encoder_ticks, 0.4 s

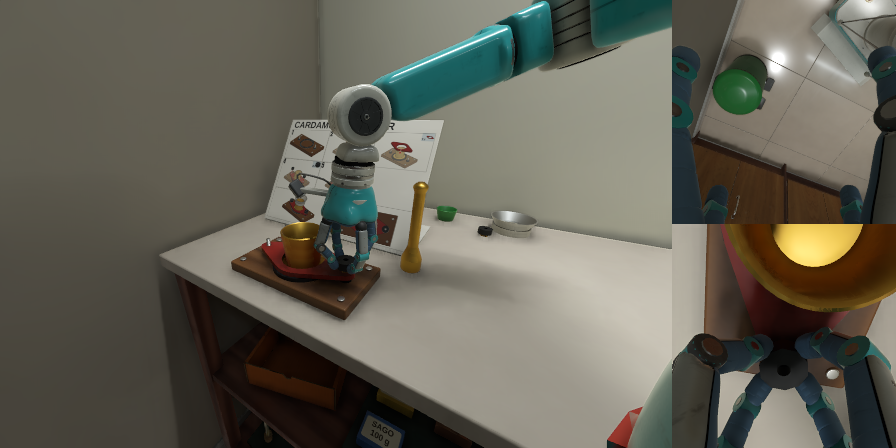R joints 74 72 -88 117 81 -66 167, 407 -296 57, 5 2 -100, -26 -97 -4, 25, tips 0 -19 123, 19 0 123, 0 19 122, -20 0 122. L joints 76 81 -41 120 -68 109 -28, 353 319 319, 0 0 -100, 0 -100 0, 126, tips 0 73 123, 73 0 123, 0 -73 123, -73 0 123. Torso joints 457. Base. Head -40 23. Camera 148 -59 267, 71 -59 -39, -64 -77 0
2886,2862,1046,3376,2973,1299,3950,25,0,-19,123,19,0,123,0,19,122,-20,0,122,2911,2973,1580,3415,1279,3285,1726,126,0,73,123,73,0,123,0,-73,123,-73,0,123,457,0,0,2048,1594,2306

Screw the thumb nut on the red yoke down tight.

2884,2872,1047,3390,2959,1310,3925,13,0,-20,123,20,0,123,0,21,122,-21,0,122,2911,2973,1581,3416,1279,3285,1726,126,0,73,123,73,0,123,0,-73,123,-73,0,123,457,0,0,2048,1595,2306
